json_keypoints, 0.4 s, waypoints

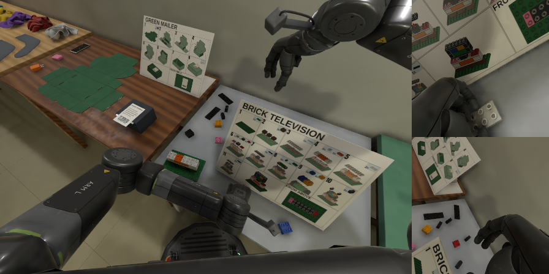R 460 -220 362, 0 1 -100, 100 0 0, 45, tips 15 17 124, 24 76 126, 7 77 125, -10 40 66, -22 39 59. L 230 -141 -1, -9 1 -100, -87 49 9, 16, tips 17 -25 107, 17 -67 107, 7 -44 69, -10 -41 62, -21 -40 56. Base. Camera 86 -8 634, 58 -4 -81, -7 -100 0
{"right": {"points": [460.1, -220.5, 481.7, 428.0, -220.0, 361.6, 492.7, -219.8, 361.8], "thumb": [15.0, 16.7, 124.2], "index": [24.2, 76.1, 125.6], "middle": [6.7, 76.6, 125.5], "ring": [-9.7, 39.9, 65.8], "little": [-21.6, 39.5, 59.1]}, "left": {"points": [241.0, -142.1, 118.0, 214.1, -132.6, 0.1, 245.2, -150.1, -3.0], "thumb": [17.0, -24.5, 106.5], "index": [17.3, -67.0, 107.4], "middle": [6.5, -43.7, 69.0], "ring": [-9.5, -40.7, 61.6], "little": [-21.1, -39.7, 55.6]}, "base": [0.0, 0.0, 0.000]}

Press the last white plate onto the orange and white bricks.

{"right": {"points": [460.1, -220.7, 481.8, 427.8, -220.1, 361.7, 492.9, -219.9, 361.9], "thumb": [15.1, 16.8, 124.2], "index": [24.2, 76.2, 125.5], "middle": [6.7, 77.1, 125.4], "ring": [-9.7, 39.8, 65.8], "little": [-21.3, 39.4, 58.5]}, "left": {"points": [266.3, -112.4, 183.1, 244.7, -106.6, 64.7, 262.9, -116.5, 62.8], "thumb": [17.1, -31.6, 103.9], "index": [18.2, -57.8, 104.0], "middle": [6.5, -44.7, 66.0], "ring": [-10.5, -42.1, 58.5], "little": [-21.1, -40.7, 53.6]}, "base": [-0.1, 0.1, 0.000]}
